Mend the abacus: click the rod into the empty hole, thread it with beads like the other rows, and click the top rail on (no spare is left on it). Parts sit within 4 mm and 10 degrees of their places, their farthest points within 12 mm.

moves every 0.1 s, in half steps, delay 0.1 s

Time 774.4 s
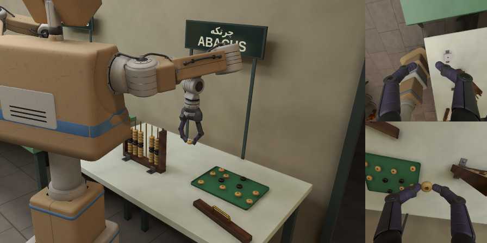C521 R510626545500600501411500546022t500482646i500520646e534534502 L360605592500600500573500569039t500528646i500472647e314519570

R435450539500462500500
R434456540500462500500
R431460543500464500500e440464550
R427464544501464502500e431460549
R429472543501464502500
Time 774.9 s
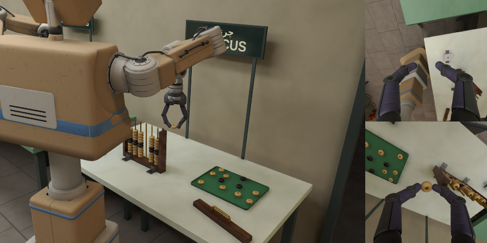C521 R492615556500600500401500515022t500482646i500520646e520524514 L360605592500600500573500569039t500528646i500472647e314519570

R425478545500462500500
R420484549500464500500
R418490549503468501500
R420502549503478501500
R429512543500488500500
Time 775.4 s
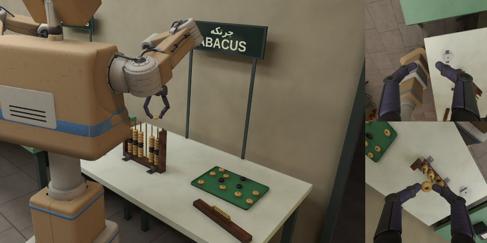C521 R472612569500600500401500486022t500482646i500520646e500523526 L360605592500600500573500569039t500528646i500472647e314519570

R449520530
R471524515
R492516503503500501500
hold
R503498497
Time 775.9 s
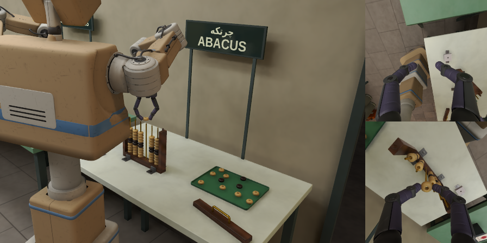C521 R464617574500600500401500483022t500482646i500520646e491527530 L360605592500600500573500569039t500528646i500472647e314519570

hold
hold
R503508497
R505518496
R505524496
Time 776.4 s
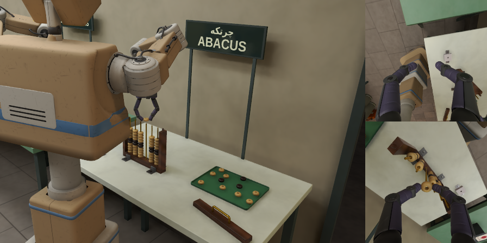C521 R464619574500600500401500483022t500482646i500520646e491529530 L360605592500600500572500569039t500528646i500472647e314519570

R503528497
R501546497
R501562497
R501576497
R501578497502500499500e485548510
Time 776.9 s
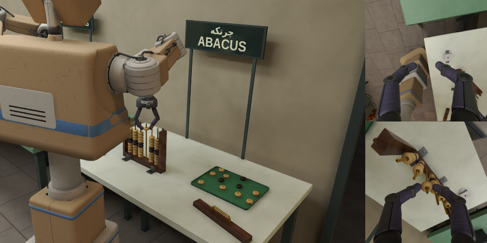C521 R465633574500600500401500483022t500482646i500520646e490538532 L360605592500600500573500569039t500528646i500472647e314519570

R501566497e483542506
R501546497
R500526496
R503510497
hold
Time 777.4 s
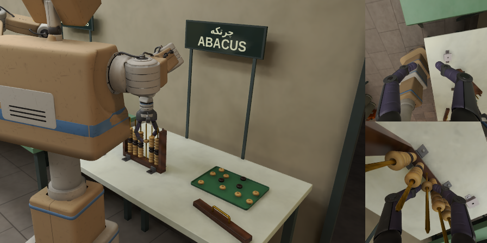C521 R465644574500600500401500483022t500482646i500521646e488545533 L360605592500600500573500569039t500528646i500472647e314519570

hold
hold
R501498497t500501500i500497499
R501500497t500501500i500499500
Rt500498500i500502500
R500496496t500496500i500504500
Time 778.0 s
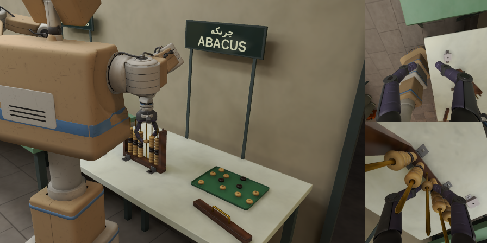C521 R465645575500600500401500483023t500482646i500522647e488545533 L360605592500600500573500569039t500528646i500472647e314519570

R500474496t500490500i500507500
R500450496t500492500i500505500
R502420495
R500398496
R505390496
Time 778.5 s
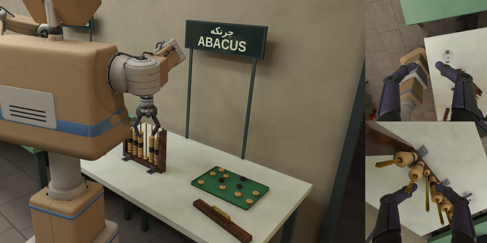C521 R465633575500600501401500483038t500472646i500527647e491535532 L360605592500600500573500569039t500528646i500472647e314519570

R511396494
R524420489
R541444485498498501500
R566476478498494501500
R588496474500492500500e561488473
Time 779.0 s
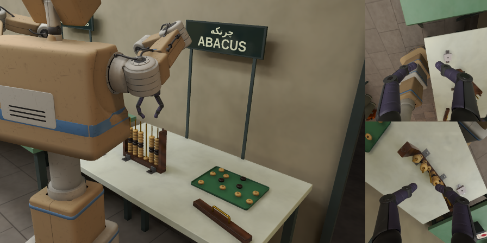C521 R471613573500600501402500482038t500472646i500527647e499524527 L360605592500600500573500569039t500528646i500472647e314519570

R603514468500490500500e567496469
R605526467500490500500
R605538467499488498500
R604546470499488498500
R596552471500488500500e554542474
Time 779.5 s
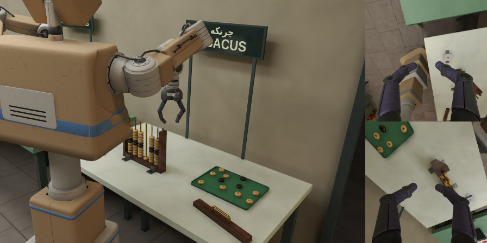C521 R497619566500600500404500473038t500472646i500527646e516526518 L360605592500600500573500569039t500528646i500472647e313519570

R596560471500488500500e550550475
R594566472499488498500e543558478
R588568474501488497500e534562481
R584570473502488499500e530564478
R585570475502486499500e517558483
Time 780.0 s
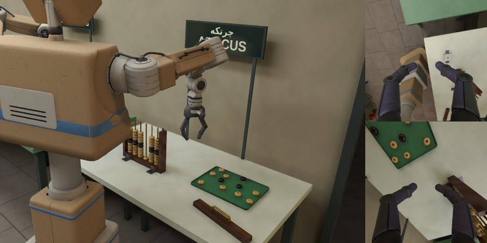C521 R521636559500600500407500463038t500472646i500527646e528540511 L360605592500600500573500569039t500528646i500472647e313519570

R583578476500486500500e510564492
R573580479501488497500e500564500
R557592481501492497500e491582503
R538586488
R520574490
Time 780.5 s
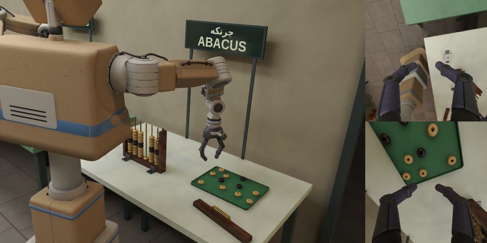C521 R539658554500600500411500454038t500472646i500527646e528558510 L360605592500600500573500569039t500528646i500472647e314519570

R505550496
R499524498
R497506499
R497498499500500500500
hold
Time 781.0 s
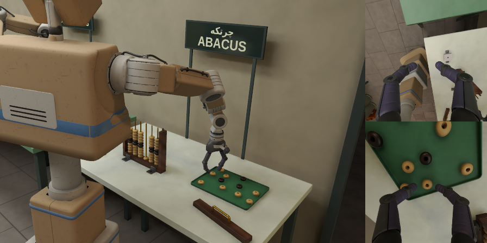C521 R541667554500600500411500454038t500472646i500527646e525564511 L360605592500600500573500569039t500528646i500472647e314519570

hold
hold
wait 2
R497494497
hold
hold
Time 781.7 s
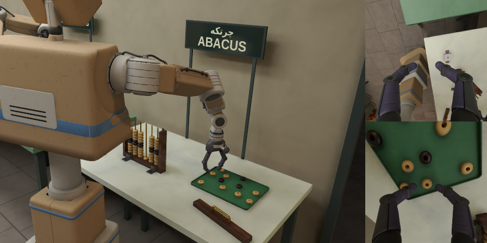C521 R541667554500600500411500454038t500472646i500527646e525563512 L360605592500600500573500569039t500528646i500472647e314519570

hold
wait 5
R496510495t500504500i500495500
R496522495
R496520495t500504500
R499508496t500504500i500495500
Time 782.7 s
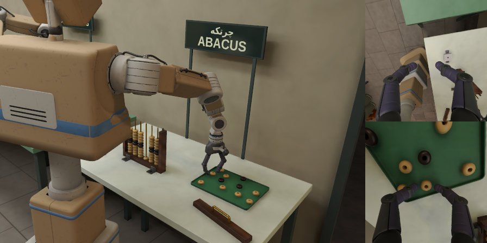C521 R540671554500600500411500454030t500476646i500523646e523566512 L360605592500600500573500569039t500528646i500472647e314519570

R499502496t500504500i500495500
Rt500504500i500495500
Rt500504500i500495500
R499496496t500502500i500499500
R499478496t500502499i500495498
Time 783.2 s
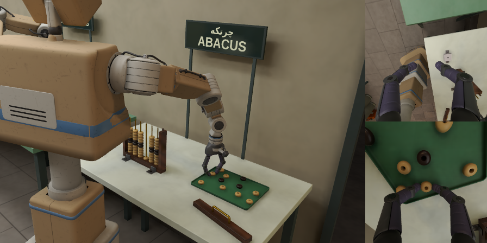C521 R540671554500600500411500454022t500480646i500519647e523567512 L360605592500600500573500569039t500528646i500472647e314519570

R495454498
R484426502t500503499i500494498
R470408505t500504499
R452404509i500496499
R437410513
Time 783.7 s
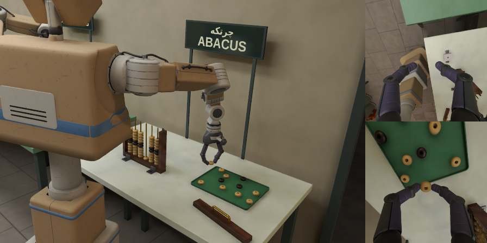C521 R535654555500600501411501454021t500480646i500518646e530553509 L360605592500600500573500569039t500528646i500472647e314519570

R425414515
R421420517
R420420519
R418424520e467454531
R416424520e459446534
